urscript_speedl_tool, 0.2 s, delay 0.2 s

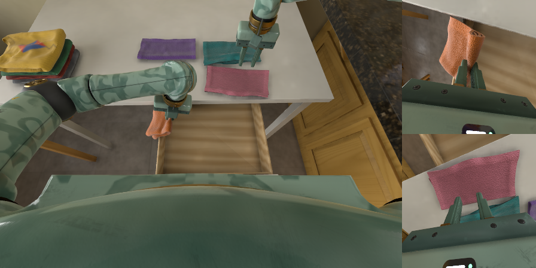R 163 401 427, 0 100 -2, -99 0 10, 32. L -115 494 261, -28 96 0, 96 28 3, 9. Base. Head 0 69. Camera 1291, 0 93 36, 100 0 0

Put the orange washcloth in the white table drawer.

speedl(in_tool([0.000, 0.000, 0.000, 0.00, 0.00, 0.00]), a=5) # right
rq_move(181) # right
speedl(in_tool([-0.005, 0.086, 0.040, 0.35, -0.01, -0.01]), a=5) # left
rq_move(243) # left
set_base([0.000, 0.000, 0.00])
set_head([0.00, 0.00])
